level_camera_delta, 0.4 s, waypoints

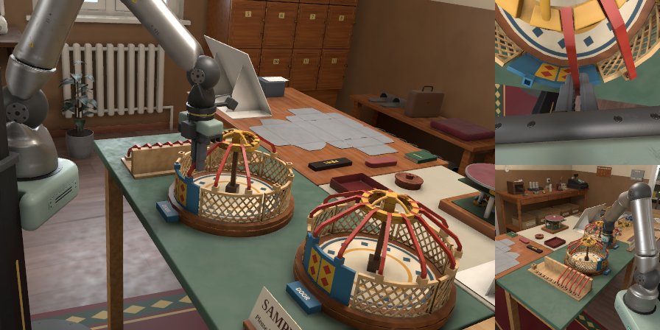R -73 471 1074, 1 100 0, 70 -1 -72, 6. Base. Camera 596, 4 39 92, 100 -10 0

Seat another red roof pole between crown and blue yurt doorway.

R500500501500500500516 B500500500
